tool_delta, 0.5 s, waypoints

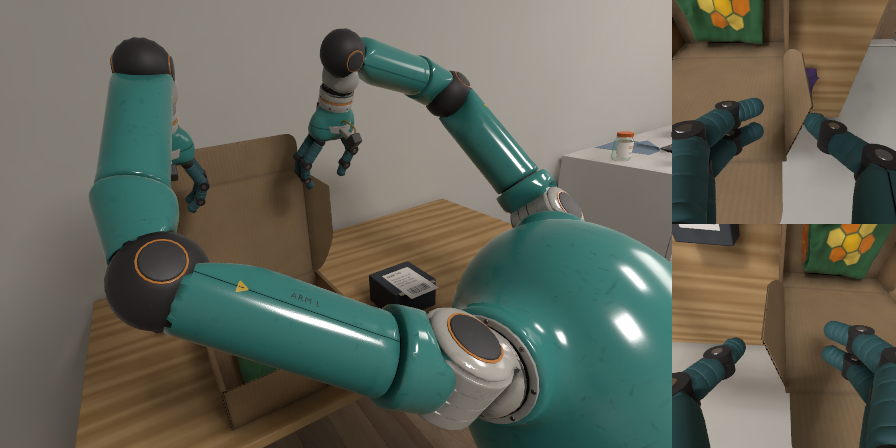R -40 206 743, -22 92 33, -82 1 -57, 65, tips 0 -41 146, 12 41 147, -12 40 147. L -295 201 619, -20 91 36, -91 -4 -41, 34, tips 0 26 145, 12 -25 147, -12 -25 146. Base. Camera 1362, -3 39 92, 100 9 0

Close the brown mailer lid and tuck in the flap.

R496459497481505434501t500500500i500500500m500500500 L478497468499496544501t500500500i500500500m500500501 B500500500
